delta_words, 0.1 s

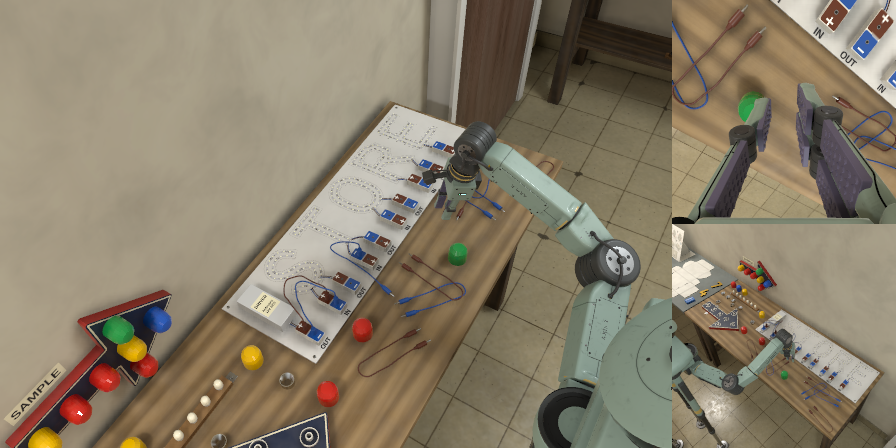R 172 1133 937, -17 98 11, -5 -12 99, 22. Base. Camera 2102, -7 78 62, 100 8 0

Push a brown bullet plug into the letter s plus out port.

R left 11 down 10 near 7 tipaway 2 ccw 18 tipright 3 B500500500
